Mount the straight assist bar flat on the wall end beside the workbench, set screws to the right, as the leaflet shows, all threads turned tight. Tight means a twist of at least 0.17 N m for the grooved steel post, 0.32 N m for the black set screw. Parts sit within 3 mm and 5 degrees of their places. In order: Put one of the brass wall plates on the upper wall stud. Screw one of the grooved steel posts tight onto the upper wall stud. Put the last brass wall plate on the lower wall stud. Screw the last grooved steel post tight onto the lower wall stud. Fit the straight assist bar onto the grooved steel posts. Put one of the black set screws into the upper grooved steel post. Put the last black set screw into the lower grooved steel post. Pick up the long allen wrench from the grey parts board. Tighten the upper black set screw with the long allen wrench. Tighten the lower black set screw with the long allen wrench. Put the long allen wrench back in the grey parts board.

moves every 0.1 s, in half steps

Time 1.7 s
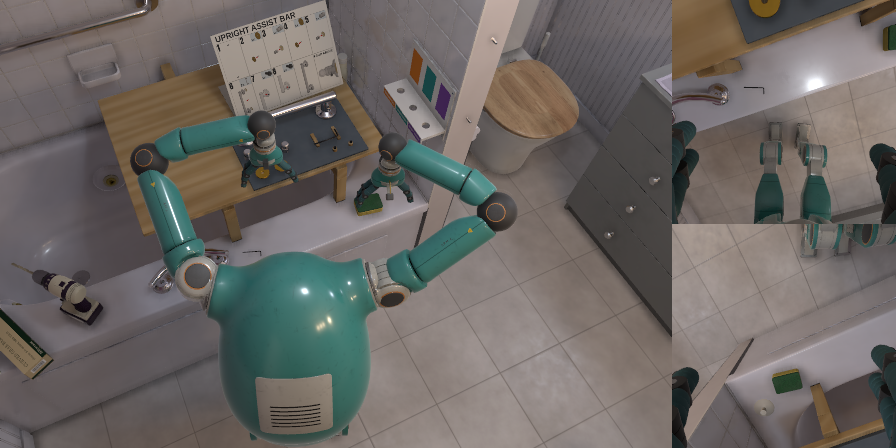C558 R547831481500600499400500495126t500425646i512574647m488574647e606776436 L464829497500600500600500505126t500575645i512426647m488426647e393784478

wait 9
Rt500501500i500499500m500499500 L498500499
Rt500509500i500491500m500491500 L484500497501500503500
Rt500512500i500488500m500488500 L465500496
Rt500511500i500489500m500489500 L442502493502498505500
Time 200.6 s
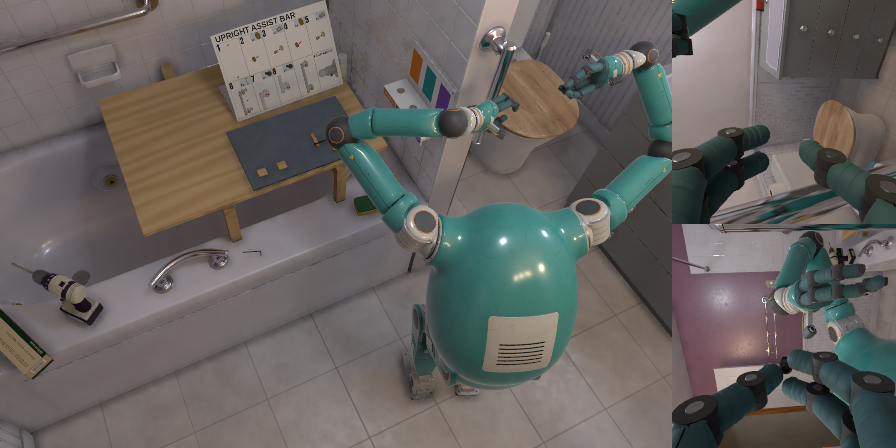C558 R656754519410507457506600503000t500491645i512511646m488506646e743806509 L626781520576539552468592478022t500520645i512481646m488481646e515788506

R446480577 L491500516
R441476584 L491500516
R441478584500502500500 L491500516
R448480578 L491500516
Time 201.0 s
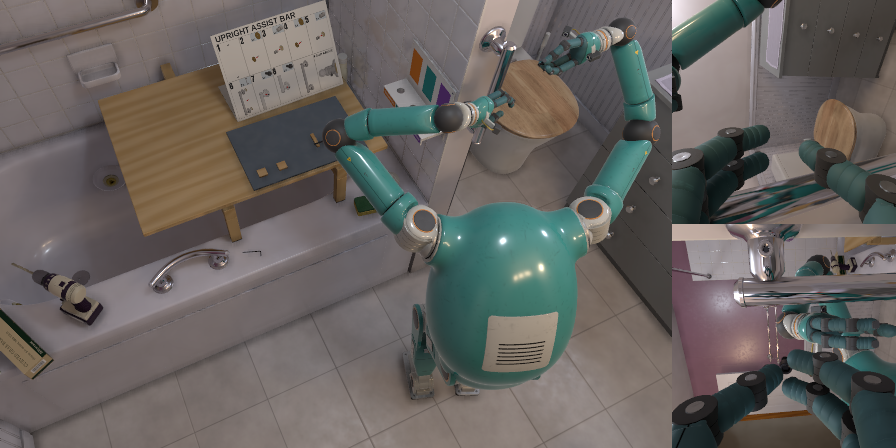C558 R644750537410508457507600503000t500491645i512511646m488506646e726801523 L625781524576539551468592478022t500520645i512481646m488481646e513790505

R455484566 L494500515500502500500
R466488549i500496499m500499500 L496500509
R477490534
R490494518
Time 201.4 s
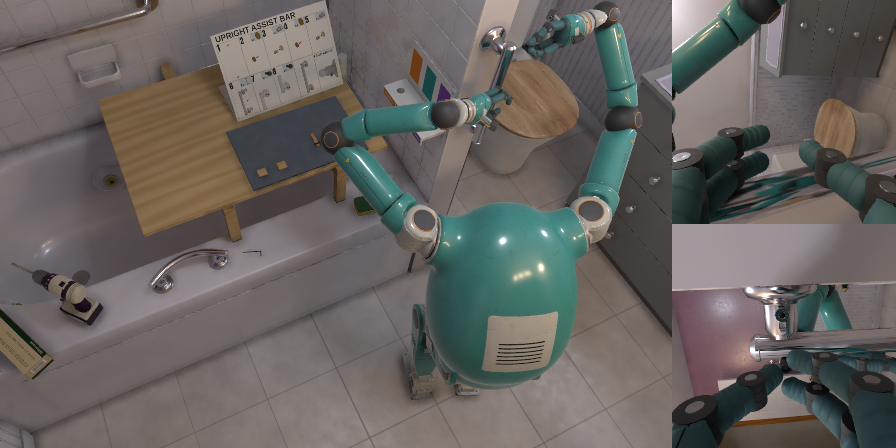C558 R636747548410508457507600503000t500490645i512510646m488505646e714797528 L623781526577539551468592479022t500520645i512481646m488481646e512792505

R498498506
R500500500499502502500
R500500500
hold
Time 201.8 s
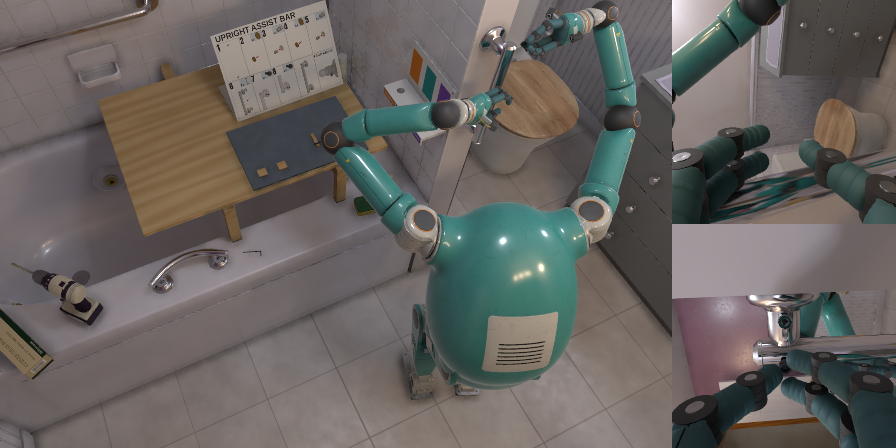C558 R636747549409507458506600503000t500490645i512510646m488505646e714797528 L624781526577539551468592479022t500520645i512481646m488481646e512792505

hold
L498500504
L496500509
L495500511
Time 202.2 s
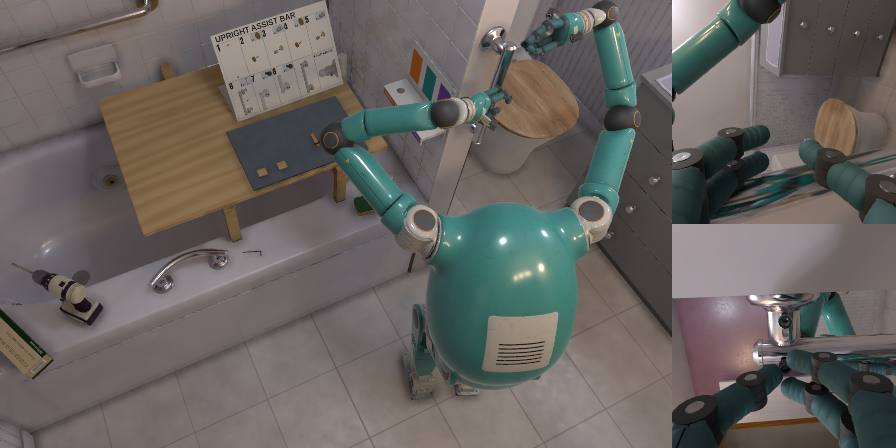C558 R636747549409507458506600503000t500490645i512510646m488505646e714797528 L623781527577539551467592479022t500520645i512481646m488481646e512792505

L495500511
L496500509
L494500508
L494500510
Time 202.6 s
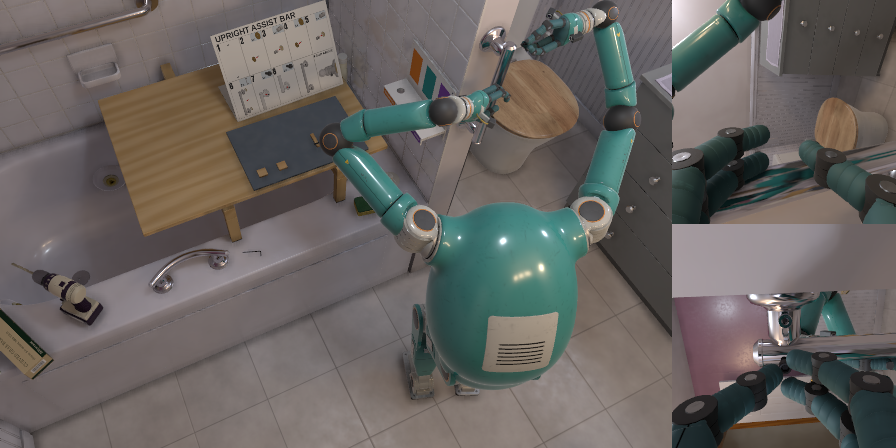C558 R636747548409507458506600503000t500490645i512510646m488505646e714797528 L622781528577539550467592479022t500520645i512481646m488481646e511793505

L494500515
L500500500
hold
hold
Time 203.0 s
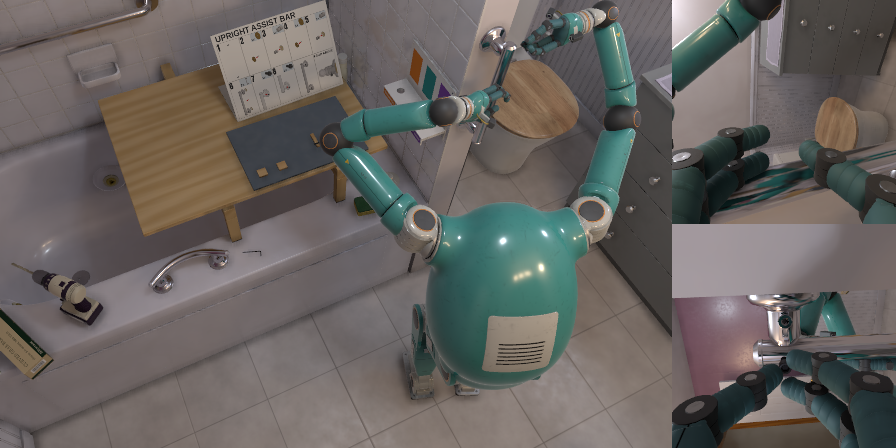C558 R636747549409507458506600503000t500490645i512510646m488505646e714797528 L622781528577539551467592479022t500520645i512481646m488481646e511793505

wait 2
Lm500499501
L498500504
L495500507
L494502510
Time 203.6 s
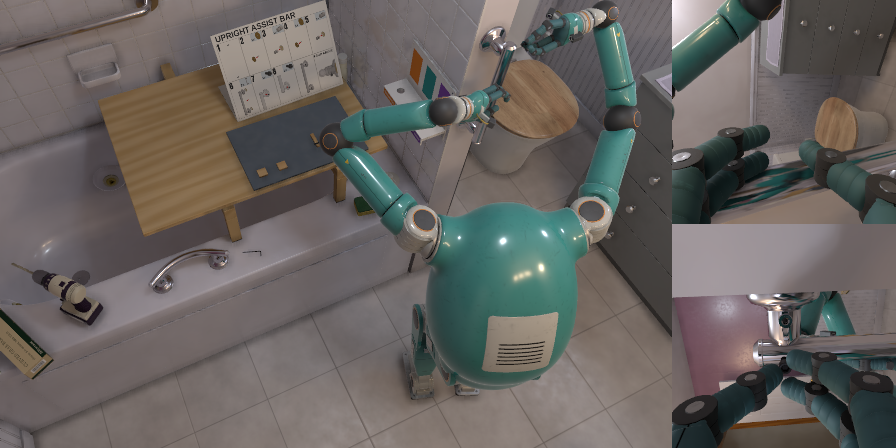C558 R636747548409507458506600503000t500490645i512510646m488505646e714797528 L622781528577539551467592479022t500520645i512481646m488481647e511793505

L494502515498498499500m500499500
L492502518
L499502502498498499500
hold
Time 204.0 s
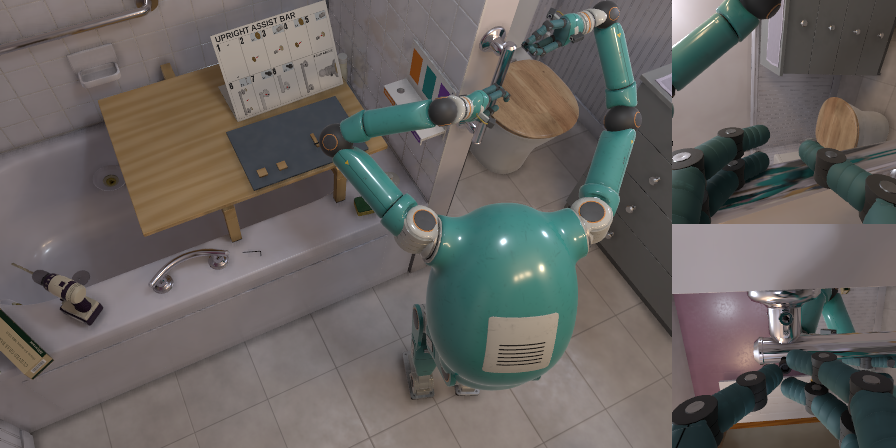C558 R636747548409507458506600503000t500490645i512510646m488505646e714797528 L622781528577539551467592480022t500520645i512481646m488481647e511794505

L498500504498500499500m500499500
hold
L498500504
hold
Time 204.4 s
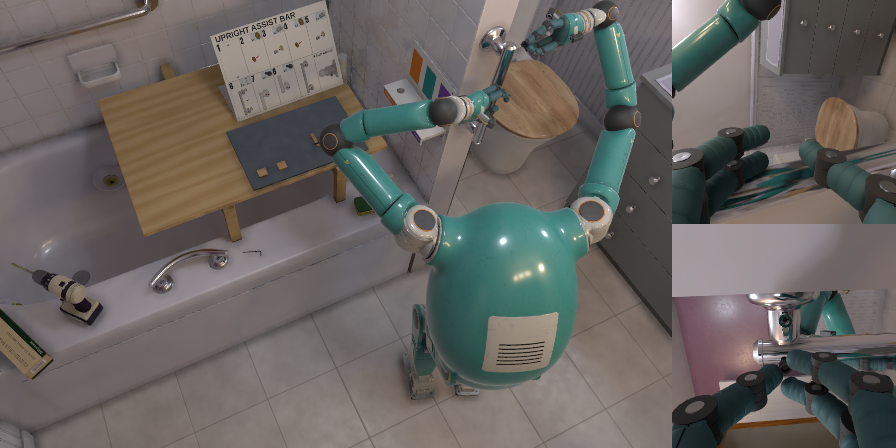C558 R636747548409507458506600503000t500490645i512510646m488505646e714797528 L622781528577539551467592480022t500520645i512481646m488481647e511794505

R493502506 L498500504498498499500
R479504513
R470506520
R469506522 Lm500499500
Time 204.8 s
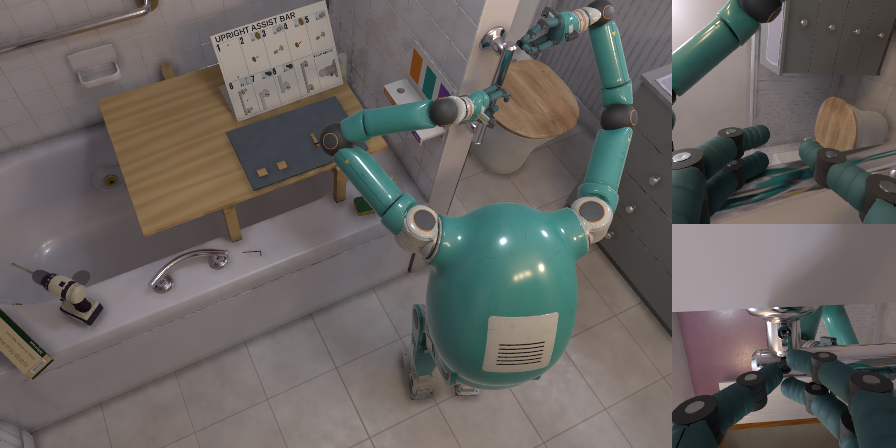C558 R632748551410507458506600503000t500490645i512510646m488505646e711796530 L622781528577539551467592479022t500520645i512481646m488481647e511793505

R476504516
hold
hold
hold
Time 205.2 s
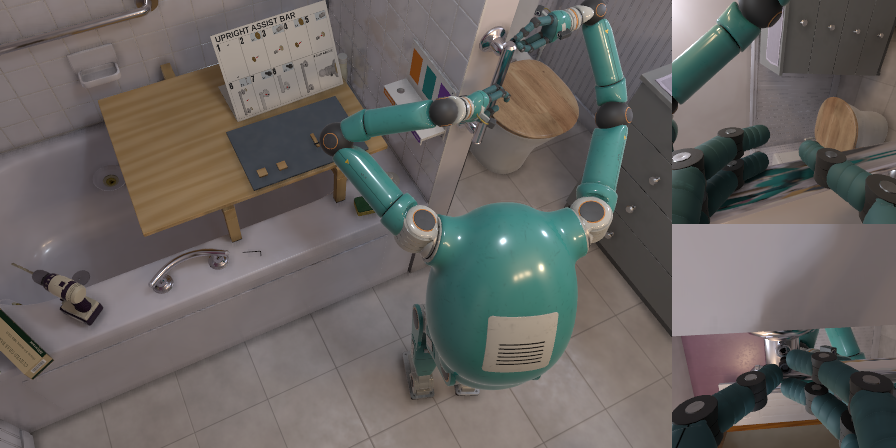C558 R629748552409507458506600503000t500490645i512510646m488505646e708796531 L622781528577539551467592479022t500520645i512481646m488481647e511793505

hold
hold
R498502504
hold
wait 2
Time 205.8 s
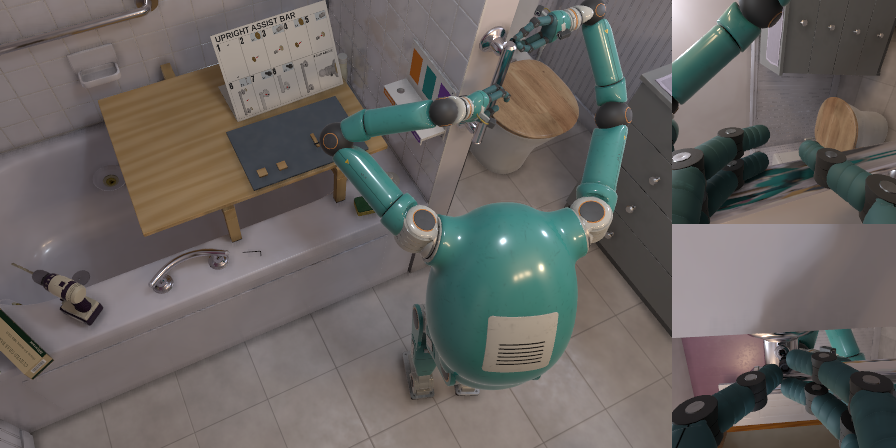C558 R629748553409507458506600503000t500490645i512510646m488505646e708796531 L622781528577539551467592479022t500520645i512481646m488481647e511793505

R494500498
R487500495
R485500494
R490500498
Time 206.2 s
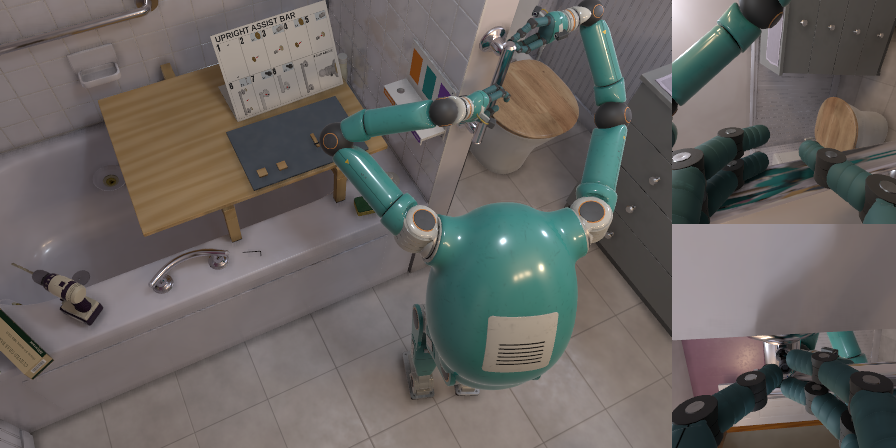C558 R627748552409507458506600503000t500490645i512510646m488505646e708796531 L622781528577539551467592479022t500520645i512481646m488481647e511793505

R496500500
hold
hold
R498500499
R496502500
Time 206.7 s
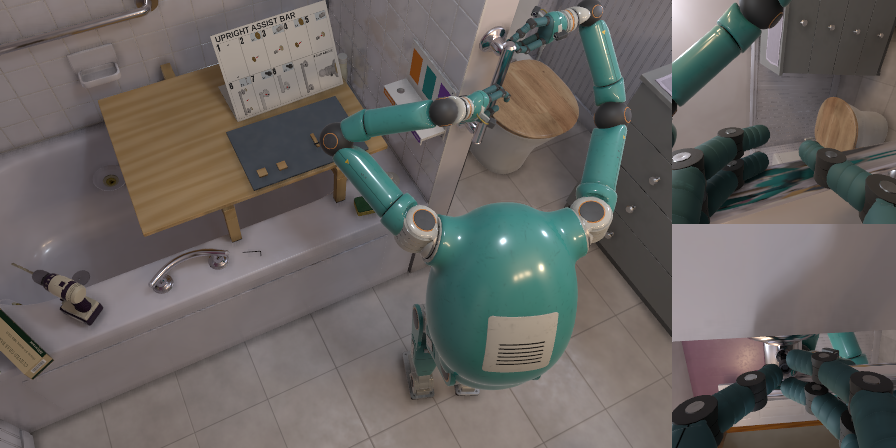C558 R626748551409507458506600503000t500490645i512510646m488505646e708796531 L622781528577539551467592479022t500520645i512481646m488481647e511793505

R496502500
R496500500
R494500498
R494500500
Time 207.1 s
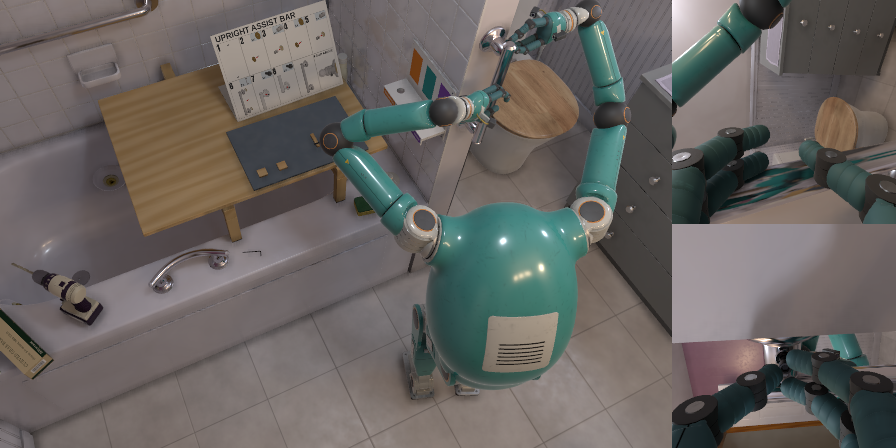C558 R625748551409507458506600503000t500490645i512510646m488505646e707796531 L622781528577539551467592479022t500520645i512481646m488481647e511793505

R494500500
R494500500
hold
R496502500
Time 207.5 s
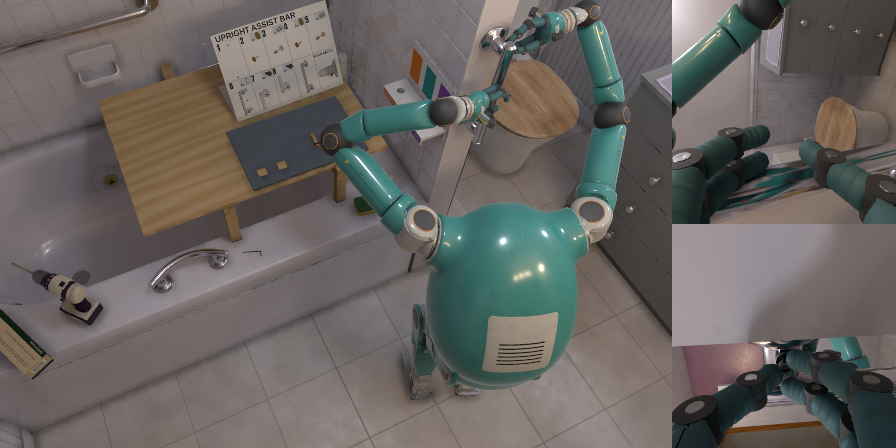C558 R624748551409507458506600503000t500490645i512510646m488505646e707796531 L622781528577539551467592479022t500520645i512481646m488481647e511793505

R494500498
R494500498
R494500500
R494502500
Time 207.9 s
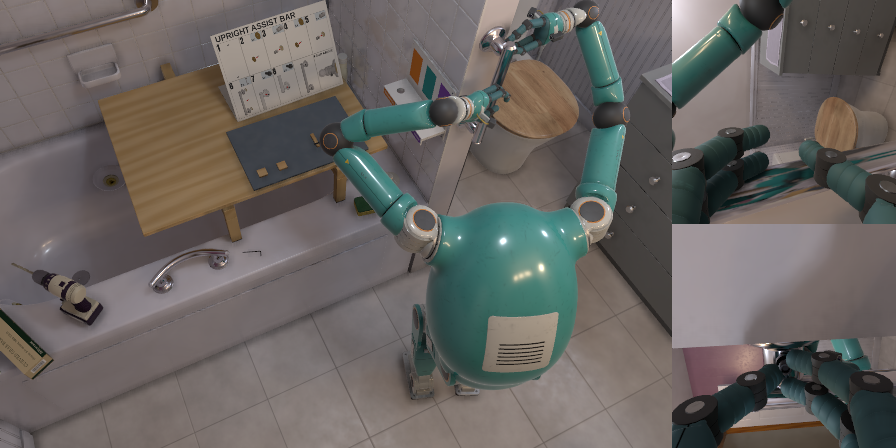C558 R623748550409507458506600503000t500490645i512510646m488505646e707796531 L622781528577539551467592479022t500520645i512481646m488481646e511793505

hold
R501500503 L499500502500500500500
hold
hold
L499500502m500499501
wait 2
Rt500501500i500499499
Rt500499500i500499500
Rt500498500i500502500m500502500
Rt500497500i500503500m500503500
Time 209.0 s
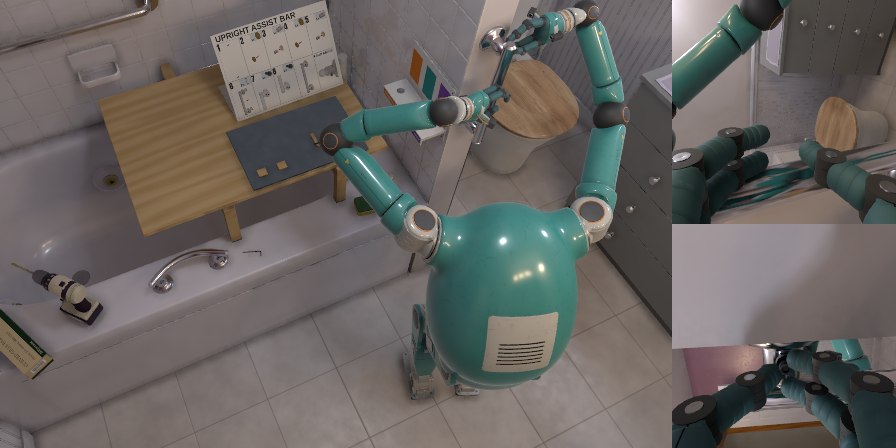C558 R624748550409507458506600503001t500489645i512511647m488505646e707796531 L622781528577539551467592479022t500520645i512481646m488481647e511793505

Rt500496500i500504500m500505500
Rt500494500i500506500m500510500 Lm500500499
Ri500504500m500509501
Ri500503500m500507501
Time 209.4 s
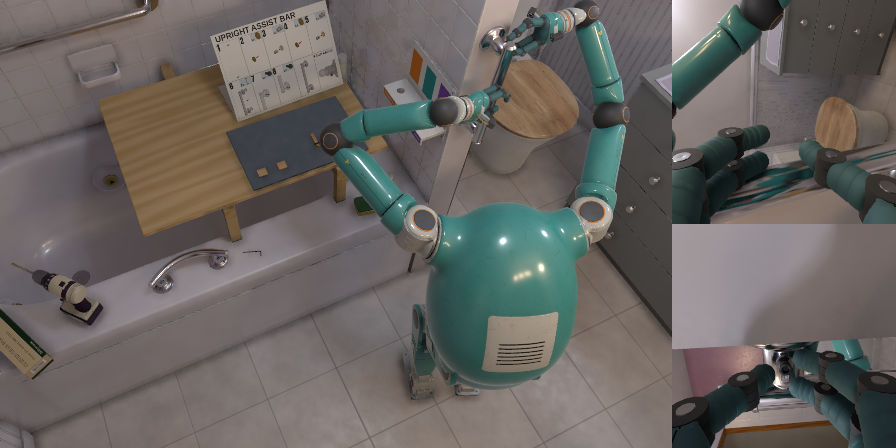C558 R623748550409507458506600503011t500485645i512515646m488511646e707796531 L622781528577539551467592479022t500520645i512481646m488481647e511793505

Rm500504501
Rt500499500
hold
hold
R507502503
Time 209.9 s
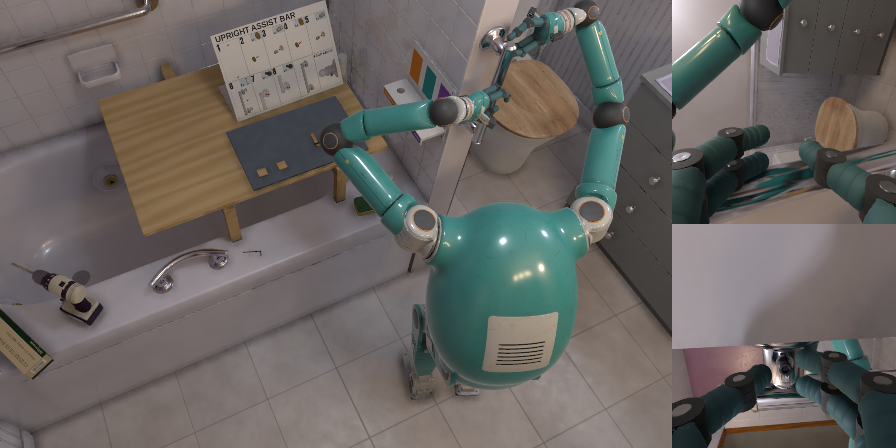C558 R624748550409507458506600503017t500482645i512517647m488516647e707796531 L622781528577539551467592479022t500520645i512481646m488481646e511793505

R522502509 Lm500499501
R534502508499500502500
R539502495498500506500
R537502485497500507500
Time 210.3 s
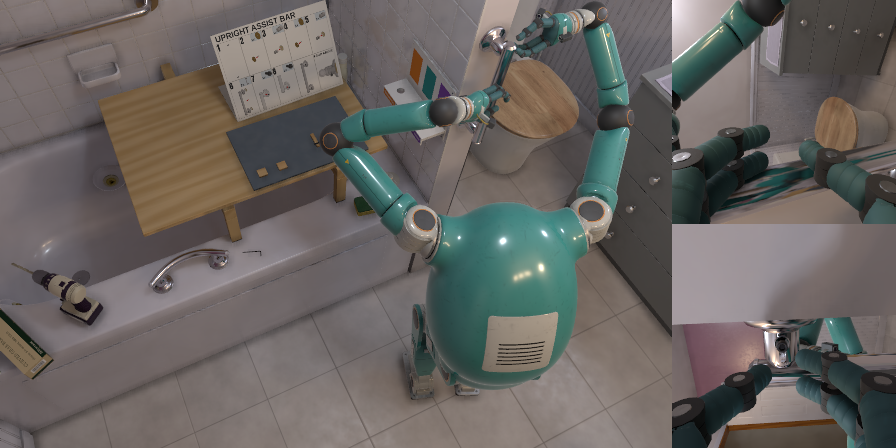C558 R631749550409504458504600502018t500482645i512517647m488516647e711798530 L622781528577539551467592479022t500520645i512481646m488481647e511793505

R529504482497500507500
R519502486498498506500
hold
R500500500
hold
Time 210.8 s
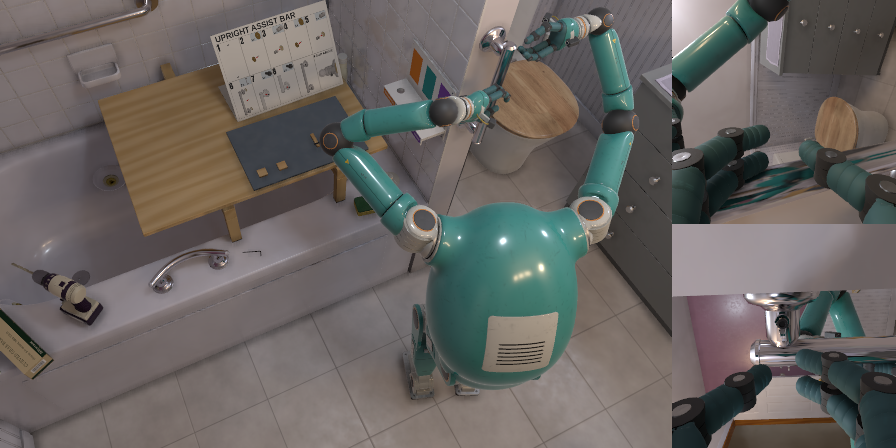C558 R634749548410500457500600500018t500482645i512517647m488516647e715802529 L622781528577539551467592479022t500520645i512481646m488481647e511793505

hold
R507502494500502500500 L504500491
R519502486 L509500480
R542508472502506501500 L514500471m500500499
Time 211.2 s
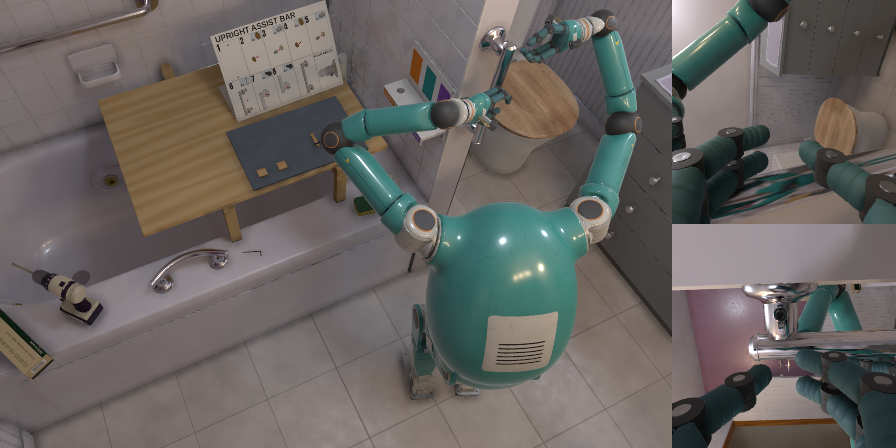C558 R637749546409500459500600500018t500482645i512517647m488516647e718802528 L623781525577539551467592479022t500520645i512481646m488481647e512792505

R563520459506514500500 L514500471498500499500
R574542447509524493500 L513500473
R574564442513532486500 L512500477
R554582444513536479500 L508500486
